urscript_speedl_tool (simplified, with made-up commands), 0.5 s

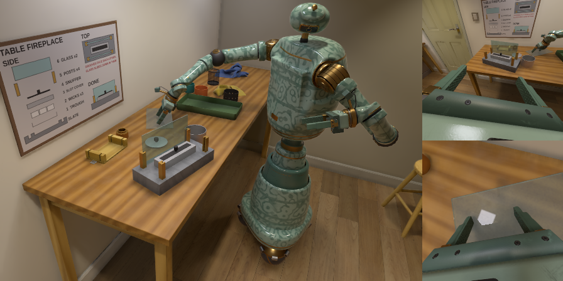R -240 741 1504, -50 86 -9, -17 0 99, 90. L 366 460 953, -96 26 9, 16 29 94, 110. Base. Camera 761, 3 50 87, 100 -6 0

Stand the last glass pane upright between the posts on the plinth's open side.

right: speedl(in_tool([-0.049, -0.056, -0.028, 0.25, -0.03, -0.44]), a=5)
right: rq_move(46)
left: speedl(in_tool([0.000, 0.000, 0.000, 0.00, 0.00, 0.00]), a=5)
left: rq_move(0)
set_base([0.000, 0.000, 0.000])
